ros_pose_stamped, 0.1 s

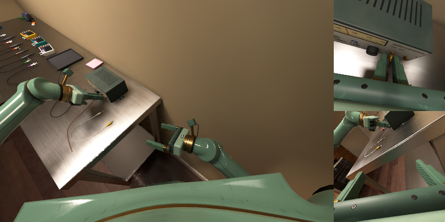R 343 12 872, 46 87 -19, 75 -50 -43, 110. L 559 285 886, 41 -58 -71, -69 -70 17, 14. Head -6 57. Camera 143 -7 1343, 55 -5 -84, -10 -100 0
right_pose: {position: {x: 0.3434, y: 0.0121, z: 0.8723}, orientation: {x: -0.735, y: -0.238, z: -0.457, w: 0.442}}
right_gripper: {position: 0.1100}
left_pose: {position: {x: 0.5589, y: 0.2854, z: 0.8862}, orientation: {x: 0.866, y: -0.321, z: 0.316, w: 0.215}}
left_gripper: {position: 0.0136}
head: {pan: -0.100, tilt: 0.988}

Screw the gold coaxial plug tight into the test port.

right_pose: {position: {x: 0.3434, y: 0.0120, z: 0.8726}, orientation: {x: -0.735, y: -0.238, z: -0.457, w: 0.442}}
left_pose: {position: {x: 0.5588, y: 0.2851, z: 0.8872}, orientation: {x: 0.867, y: -0.264, z: 0.259, w: 0.334}}
